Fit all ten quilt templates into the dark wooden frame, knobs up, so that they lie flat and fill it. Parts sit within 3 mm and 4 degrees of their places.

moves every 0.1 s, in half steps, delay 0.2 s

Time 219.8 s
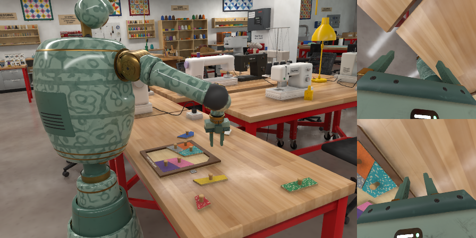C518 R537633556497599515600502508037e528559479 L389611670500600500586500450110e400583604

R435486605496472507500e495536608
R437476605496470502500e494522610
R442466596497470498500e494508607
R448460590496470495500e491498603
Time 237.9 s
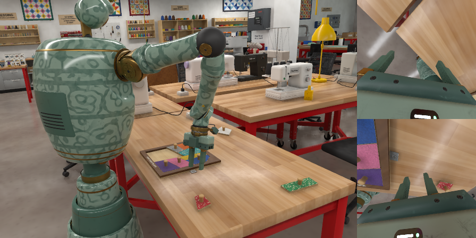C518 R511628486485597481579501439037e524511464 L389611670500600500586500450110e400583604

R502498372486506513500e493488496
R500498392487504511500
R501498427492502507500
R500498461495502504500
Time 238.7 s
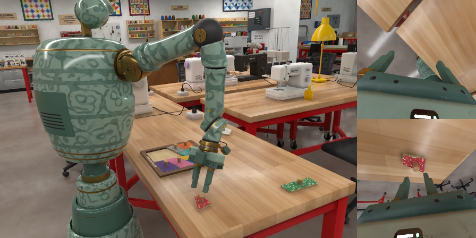C518 R511628450473591470575501434037e522505464 L389611670500600500586500450110e400583604

hold
hold
R497500501
hold
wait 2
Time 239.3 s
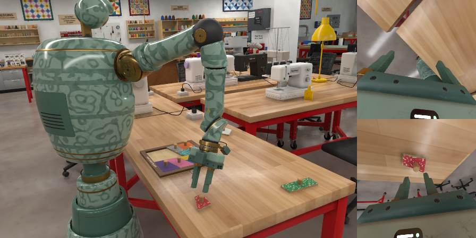C518 R511628450473591470575501434037e522505464 L389611670500600500586500450110e400583604

R502510501
R502520501
R502532501
R501538498
R500536500
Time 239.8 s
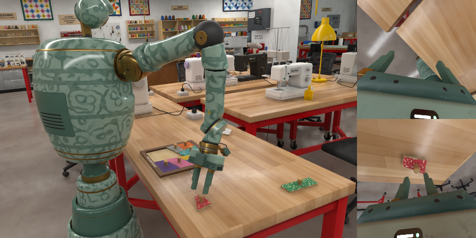C518 R511630450473591470575501434037e523507464 L389611670500600500586500450110e400583604

R500526500
R500514500
hold
hold
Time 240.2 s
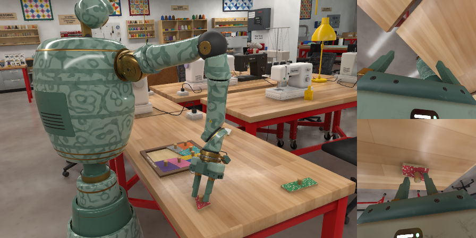C518 R512637450473591470575501434037e525515464 L389611670500600500586500450110e400583604

R498498499500500500464
hold
hold
hold
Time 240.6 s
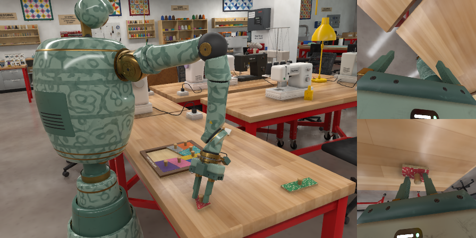C518 R512638450473591470575501434019e526515464 L389611670500600500586500450110e400583604

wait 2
R500490500
R500476500500498500500
R500454507500496500500
R500440521500492500500
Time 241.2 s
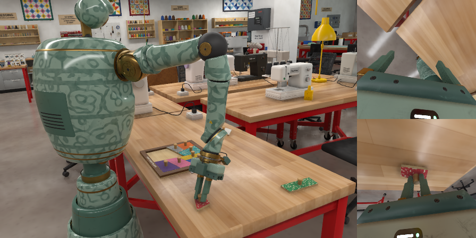C518 R512637450473591470575501434016e525514464 L389611670500600500586500450110e400583604

R499448555500480500500
R496466588500466500500e495482504
R493486612500456500500e508516502
R490496626500450500500
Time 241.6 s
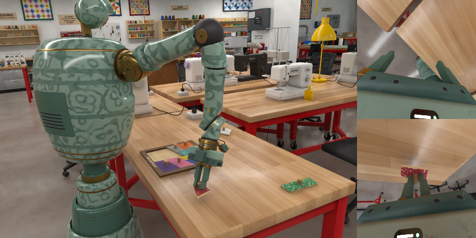C518 R511626455476592468580501440016e523504465 L389611670500600500586500450110e400583604

R484500632501448498500
R478502630501448498500
R473502630501448498500
R467500629500450500500
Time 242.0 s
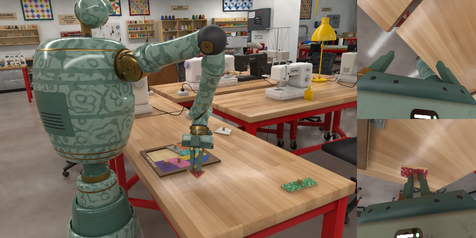C518 R510624477486591462594501467016e526512466 L389611670500600500586500450110e400583604

R461500628500450500500
R455502626500448500500
R450502626500448500500e494656603
R446500626501448498500
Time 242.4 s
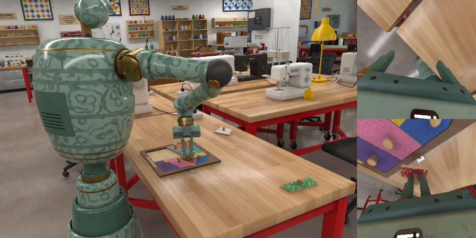C518 R503624507503591459600500508016e531540473 L389611670500600500586500450110e400583604

R440500625503446499500e491586656
R433498621502446501500e490542677
R431498615500448500500e484506684
R432500606500452500500e472486673
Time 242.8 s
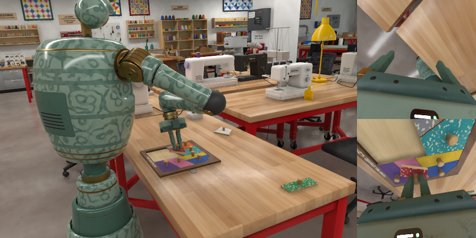C518 R492625533518592464589500545016e529567499 L389611670500600500586500450110e400583604

R443512583502462501500e463494624
R457526558502472501500e462514570
R476530530501484503500
R490524510
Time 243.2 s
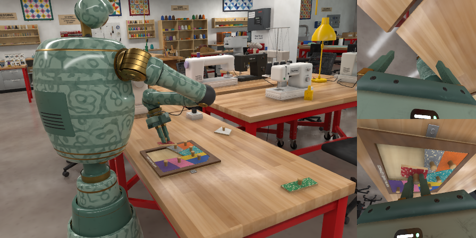C518 R478626555530591472568499573016e524567534 L389611670500600500586500450110e400583604

R497514501
hold
hold
hold
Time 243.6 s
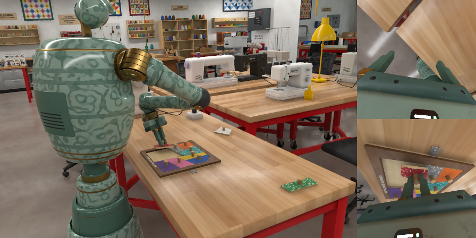C518 R475631559531591475563500578016e520571537 L389611670500600500586500450110e400583604

hold
hold
R499498497
hold
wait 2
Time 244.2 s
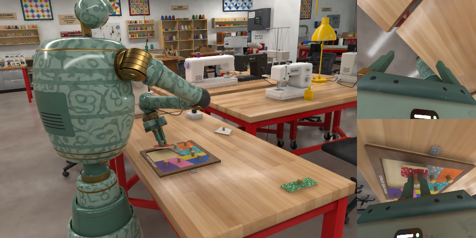C518 R475631559531592475563500577016e520571537 L389611670500600500586500450110e400583604

R502506497499500497500
R502512492
R501514494498498499500
R499512497
R500510500500500500500
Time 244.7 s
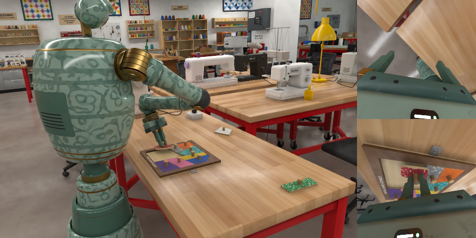C518 R476632558532591474563500577016e519572536 L389611670500600500586500450110e400583604

R500510500
R501510503
R501506503
R501504503
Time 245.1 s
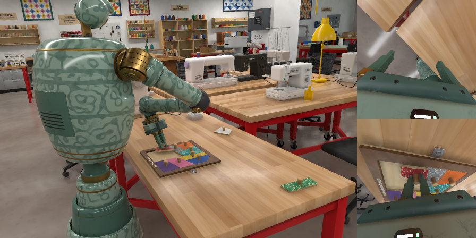C518 R476634558532591474563500578016e519573535 L389611670500600500586500450110e400583604

hold
hold
hold
R500498500500500500520
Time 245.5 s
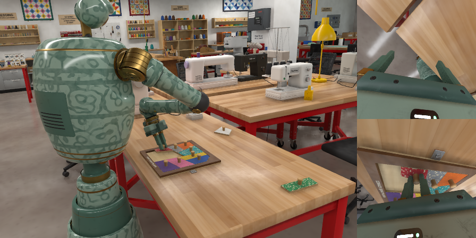C518 R476636559532591474563500578016e518574535 L389611670500600500586500450110e400583604

hold
hold
R498500499
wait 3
R500488500
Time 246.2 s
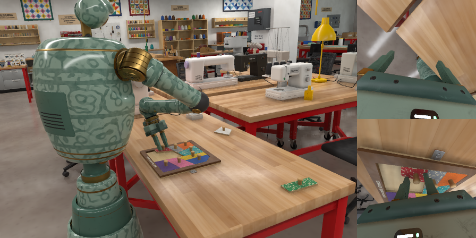C518 R476636559532591474563500578036e518574535 L389611670500600500586500450110e400583604

R502476501
R509462505502502501500
R518456513504506505500e522474494
R543470534509516512500e526488462
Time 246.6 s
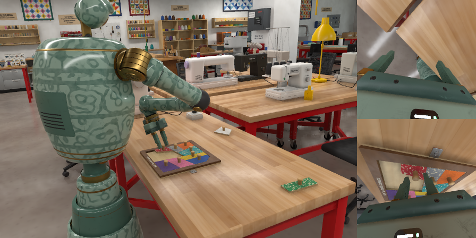C518 R476632559532591474563500578036e519572536 L389611670500600500586500450110e400583604

R570490554513524517500e528498435
R595500571520530518500e523502428
R606502580524534518500
R612502583528536519500
